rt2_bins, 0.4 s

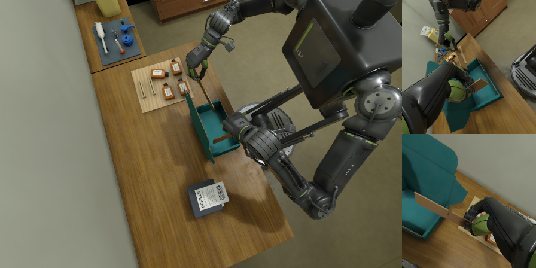R 437 -156 931, 3 22 -97, 99 14 7, 0, tips 16 39 124, 24 52 125, 7 51 126, -10 43 56, -22 42 51. L 384 123 972, 5 1 -100, -6 100 0, 0, tips 15 -40 124, 25 -52 125, 6 -52 126, -10 -43 56, -22 -42 51. Base. Camera 561 299 1631, -8 -30 -95, -95 30 -1

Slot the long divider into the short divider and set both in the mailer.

0 126 207 112 128 130 118 255 128 128 128 128 128 128 128 128 128 128 128 128 128 128 128 128 129 128 128 128 128 255 128 128 128 128 128 128 128 128 128 128 128 128 128 128 128 128 128 128
